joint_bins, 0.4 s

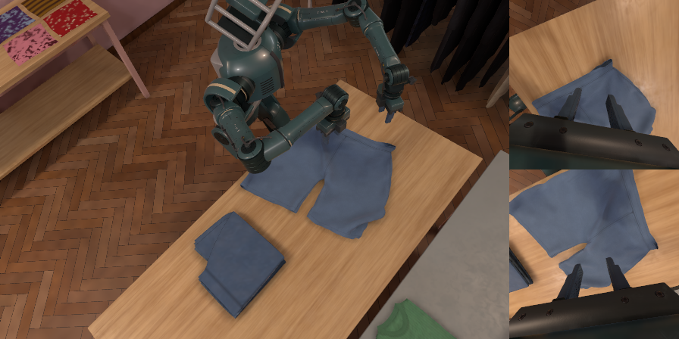R joints 111 40 -92 104 -71 97 86, 428 -153 1069, 1 1 -100, 37 93 1, 44. L joints 111 11 -114 65 -63 81 -89, 558 60 1001, 1 -1 -100, 68 -73 1, 46. Torso joints 365. Base. Camera 644 -841 2135, -33 37 -87, 87 47 -12

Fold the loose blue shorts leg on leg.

121 141 119 110 110 118 147 101 122 125 123 124 126 119 157 102 128 128 128 128
